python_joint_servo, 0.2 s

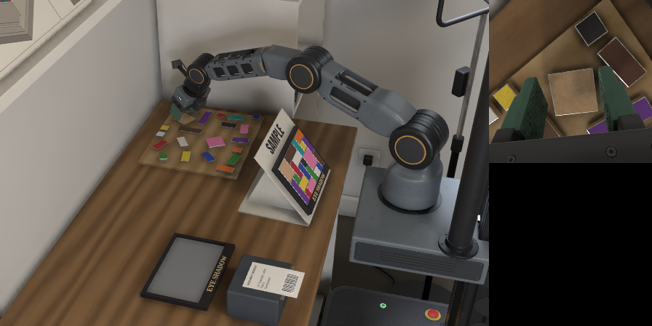R joints 18 65 47 -8 40 -164, 733 -236 44, 42 -23 -88, -48 -88 0, 52. Torso joints 415. Base. Camera 110 1479 1111, 20 -80 -57, -97 -25 1
arm.servo_j([0.314, 1.130, 0.822, -0.142, 0.702, -2.866])
arm.gripper.move(0.052)
torso.move(0.415)
base.move(0.000, 0.000, 0.000)

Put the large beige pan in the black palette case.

arm.servo_j([0.315, 1.143, 0.824, -0.143, 0.686, -2.865])
